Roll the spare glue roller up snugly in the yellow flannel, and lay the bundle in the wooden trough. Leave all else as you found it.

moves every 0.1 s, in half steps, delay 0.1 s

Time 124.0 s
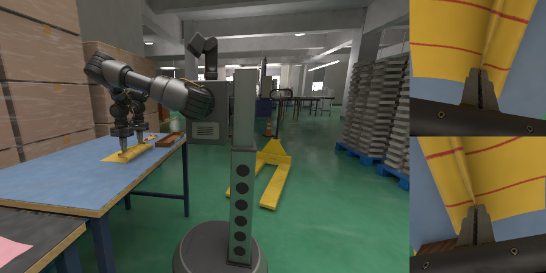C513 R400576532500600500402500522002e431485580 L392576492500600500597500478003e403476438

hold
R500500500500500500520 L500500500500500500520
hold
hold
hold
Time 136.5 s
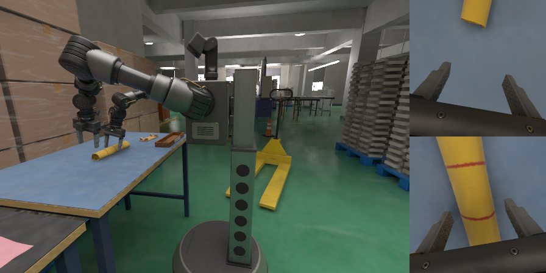C513 R362582518478597493404480522078e425494558 L361560466483597516596520478079e405472406

hold
hold
R500500500500500500460
R500500500500500500460
R500500500500500500460
R500498500500500500460
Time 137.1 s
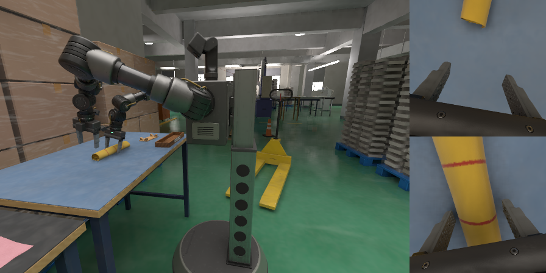C513 R361585519478597493404480522057e424496557 L361560466483597516596520478079e405473406

R500498500500500500460
R503500499500500500490
R503500499500500500490
R500500500500500500490
R500500500
hold
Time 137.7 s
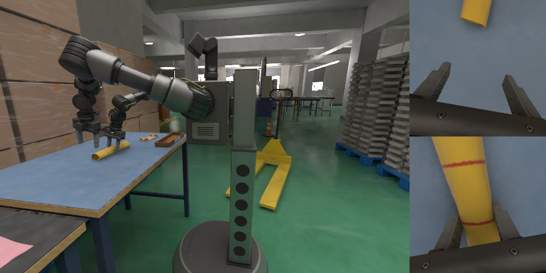C513 R361585519478597493404480522043e424496557 L361560466483597516596520478079e405473406

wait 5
R501500503
hold
hold
L501500503
hold
hold
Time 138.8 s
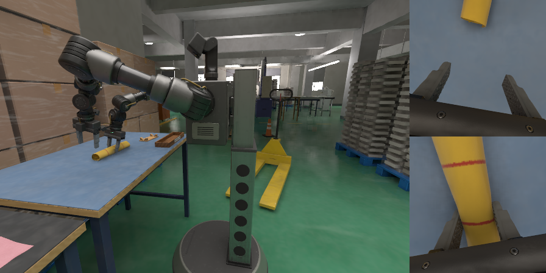C513 R361585519478597493404480522043e425496557 L361560466483597516596520478079e405473406

L500498500
R501488503
R501454503
R503420504
R513404509500500500500
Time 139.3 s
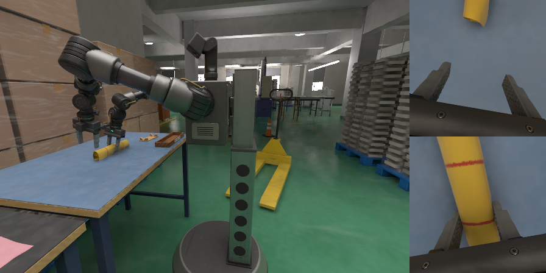C513 R361578520478597493404480522043e425491558 L361560466484597516596520478079e405473406

R532420521 L504498497
R555450545499500497500
R575478567498498492500
R586490577498498492500e535476605
R590494577498498492500e542478604
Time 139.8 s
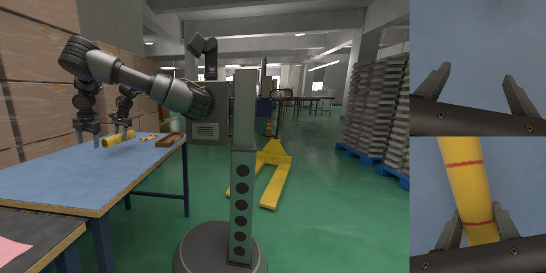C513 R375567532482598492404484521043e431481577 L361560466484597516596520478079e405473406

R593494577498498492500e547482600
R595494578498498490500e552488598
R592494578498498490500e556490591
R592494578e560492587
R590494577499500493500e566494585
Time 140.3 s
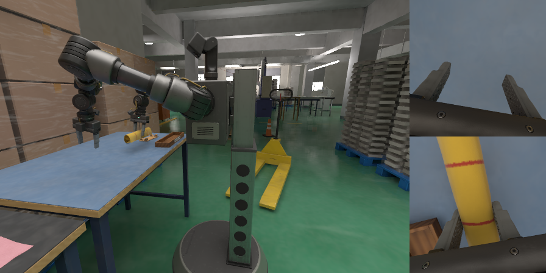C513 R397567552489599490402491520043e445478602 L361560466484597516596520478079e405473406

R594494579498500492500e570496581 L502498501
R594494579498498490500e576498579
R583496569499498493500e571502567
R547496539500498496500e542500536 L501500498
R516496513e513498509
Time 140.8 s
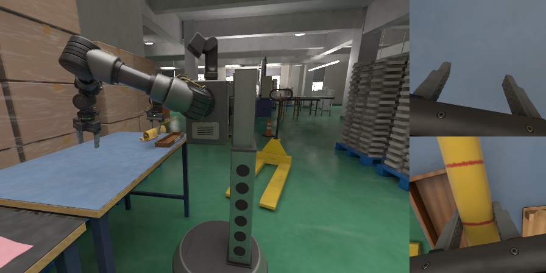C513 R417566569494599489402496519043e459479618 L361560466484597516596520478079e405472406

Re499496497
hold
hold
R502494501
L502498501
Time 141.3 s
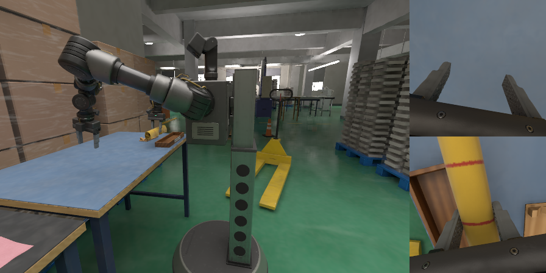C513 R417567569495599489402497519043e461478619 L361560466484597516596520478079e405473406

hold
R503496499
R524498519
R553500549499500497500
R578502571
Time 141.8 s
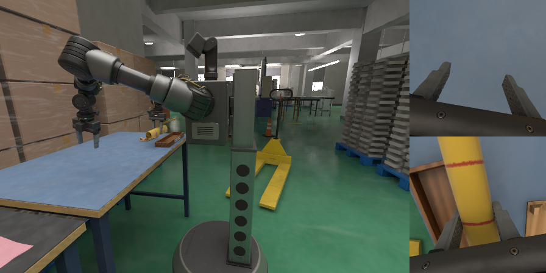C513 R420567571495599489402497519043e462479620 L361561466484597516596520478079e405473406

R585502575499498497500e591514560
R574512565500498496500e578518549
R553524546e555522534
R532544526e525530520
R515558510e503534511
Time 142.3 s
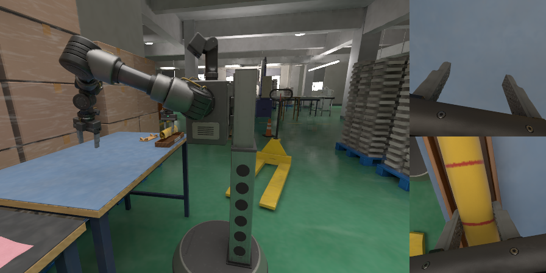C513 R436571587498599488402500518043e481484634 L361560466483597516596520478079e405473406

R508558502e491532504
R505546498e490526502
R505524498e498514504
Re500502500
hold
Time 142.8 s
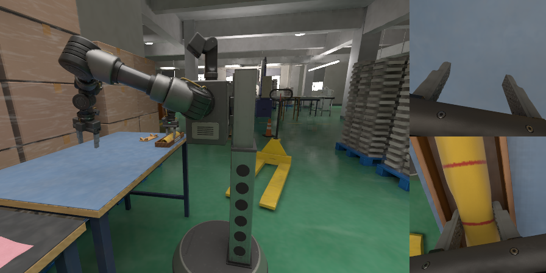C513 R438583588498599489402500518043e480491635 L361560466483597516596520478079e405472406

hold
hold
R500496500
hold
R499496497
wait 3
